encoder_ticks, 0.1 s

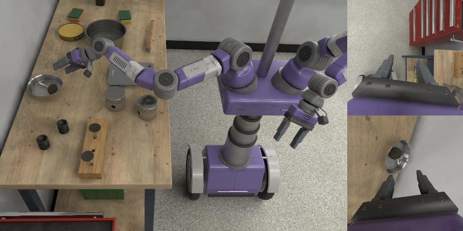R joints 58 84 -118 74 142 58 15, 12 -898 132, -2 -84 -55, 51 -48 72, 60. L joints 8 26 41 124 113 -24 77, 433 -44 182, 41 -41 -82, -18 -91 37, 60. Torso joints 269. Camera 1114 -528 1064, -67 8 -74, 4 100 7
2710,3004,709,2892,3667,2710,2217,60,2140,2348,2520,3454,3332,1772,2919,60,269

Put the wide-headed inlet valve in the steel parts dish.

done
